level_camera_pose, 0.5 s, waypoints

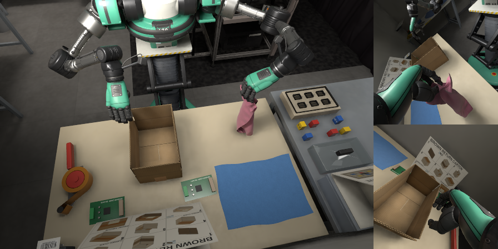R -218 657 439, -1 100 0, 16 0 -99, 34, tips 15 22 124, 21 71 125, 4 71 125, -12 71 122, -27 74 109. L 245 631 513, 1 100 1, 99 -1 17, 0, tips 17 -48 121, 29 -56 125, 4 -55 125, -13 -51 122, -28 -53 109. Base. Camera 1711, 0 86 51, 100 0 0
R446664360499600500516500401034t500500500i500500500m500500500r500500500l500500500 L561658378501600501599499517000t500500500i500500500m500500500r500500500l500500500 B500500500

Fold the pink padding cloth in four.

L552658375501600501598499517000t503471482i491517492m500510495r500499500 B496536500
